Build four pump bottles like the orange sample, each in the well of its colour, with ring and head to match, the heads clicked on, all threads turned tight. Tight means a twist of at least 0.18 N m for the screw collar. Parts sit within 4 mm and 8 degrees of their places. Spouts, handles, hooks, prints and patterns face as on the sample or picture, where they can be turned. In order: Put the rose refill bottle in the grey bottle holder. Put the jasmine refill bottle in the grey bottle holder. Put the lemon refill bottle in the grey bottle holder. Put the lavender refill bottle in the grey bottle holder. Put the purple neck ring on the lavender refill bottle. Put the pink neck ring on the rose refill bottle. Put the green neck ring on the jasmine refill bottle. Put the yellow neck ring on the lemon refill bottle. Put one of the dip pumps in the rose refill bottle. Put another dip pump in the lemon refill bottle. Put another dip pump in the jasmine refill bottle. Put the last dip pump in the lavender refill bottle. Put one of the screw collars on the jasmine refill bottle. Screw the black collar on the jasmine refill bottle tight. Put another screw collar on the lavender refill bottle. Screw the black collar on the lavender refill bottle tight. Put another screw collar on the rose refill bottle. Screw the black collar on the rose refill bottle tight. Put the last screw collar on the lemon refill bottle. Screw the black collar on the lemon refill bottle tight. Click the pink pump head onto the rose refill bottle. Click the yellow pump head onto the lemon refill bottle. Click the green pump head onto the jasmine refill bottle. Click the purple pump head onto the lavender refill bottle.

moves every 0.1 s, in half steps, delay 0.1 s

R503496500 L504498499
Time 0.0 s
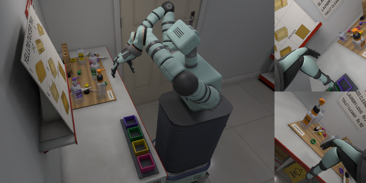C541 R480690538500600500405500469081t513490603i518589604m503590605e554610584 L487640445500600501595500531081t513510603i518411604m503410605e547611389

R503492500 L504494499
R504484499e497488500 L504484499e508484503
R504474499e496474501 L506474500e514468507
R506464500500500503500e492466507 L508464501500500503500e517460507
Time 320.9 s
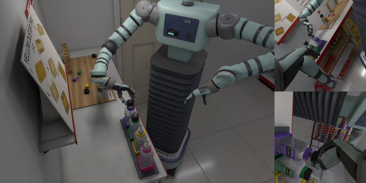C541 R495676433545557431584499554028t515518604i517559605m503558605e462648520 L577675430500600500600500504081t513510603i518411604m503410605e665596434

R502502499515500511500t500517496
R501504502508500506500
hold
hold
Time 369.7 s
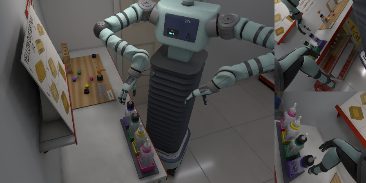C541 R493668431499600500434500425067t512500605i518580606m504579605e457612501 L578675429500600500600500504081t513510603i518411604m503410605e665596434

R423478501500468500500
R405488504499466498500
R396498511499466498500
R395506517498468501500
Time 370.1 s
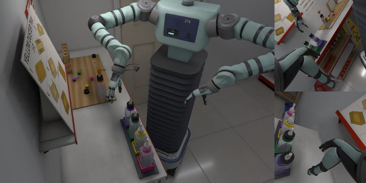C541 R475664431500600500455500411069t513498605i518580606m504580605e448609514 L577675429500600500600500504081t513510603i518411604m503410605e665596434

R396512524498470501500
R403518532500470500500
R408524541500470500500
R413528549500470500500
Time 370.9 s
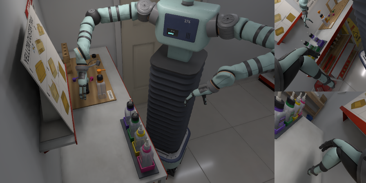C541 R434676451500600499500499400069t513498605i518580606m504580605e440610542 L577675429500600500600500504081t513510603i518411604m503410605e665596434

R454538588501470502500
R466538591500470500500
R475540593500470500500
R479540595501470502500
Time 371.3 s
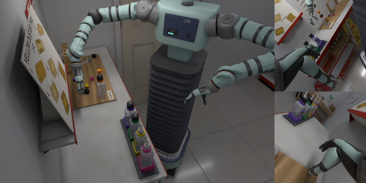C541 R425685470500600499521499402069t513498605i518580606m504580605e440614555 L577675430500600500600500504081t513510603i518411604m503410605e665596434

R485540595501468502500e508514546
R491540593500466500500e508512536
R496536581500466500500
R500530561500466500500
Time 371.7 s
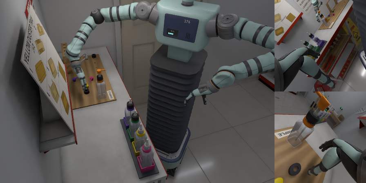C541 R422695491500600499545499411069t513498605i518580606m504580605e442617566 L577675430500600500600500504081t513510603i518411604m503410605e665597434

R502522536502472499500
R500510516502480499500
R502504506501490502500
hold
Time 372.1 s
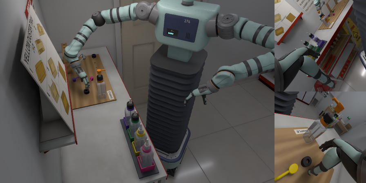C541 R422699498501600499561499420069t513498605i518580606m504580605e443621566 L577675430500600500600500504081t513510603i518411604m503410605e664596434

hold
hold
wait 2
R502496499
hold
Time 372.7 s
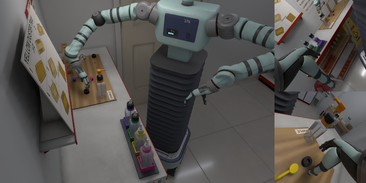C541 R422699498500600500561500421069t513498605i518580606m504580605e443621567 L577675430500600500600500504081t513510603i518411604m503410605e665596434

R503496500
hold
hold
R503516503500498500500t500502500i500499500m500497500
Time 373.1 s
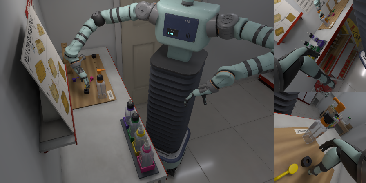C541 R422699498500600500561500420069t513498605i518580606m504580605e443621566 L577675430500600500600500504081t513510603i518411604m503410605e665596434

R502536506t500504500i500496500m500495500
R502548506
R501552504t500504500i500497500m500495500
R501544504t500504500i500496500m500495500
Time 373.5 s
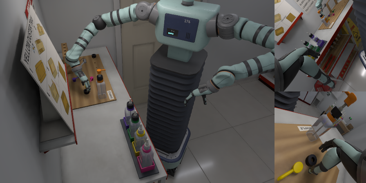C541 R422708499501600500561500421062t513502605i518577606m504576605e444627564 L577675430500600500600500504081t513510603i518411604m503410605e665596434

R501530502m500495500
R501514502t500504500i500496500m500495500
Ri500497500m500495500
Rt500504500i500496500m500495500
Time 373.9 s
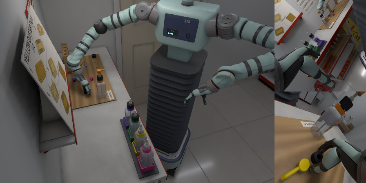C541 R422715499500600500561500421053t513506605i518573606m504570605e446632562 L577675430500600500600500504081t513510603i518411604m503410605e665596434

Ri500496500m500495500
Rt500504500i500496500m500495500
Rt500504500i500496500m500495500
Rt500504500i500495500m500495500
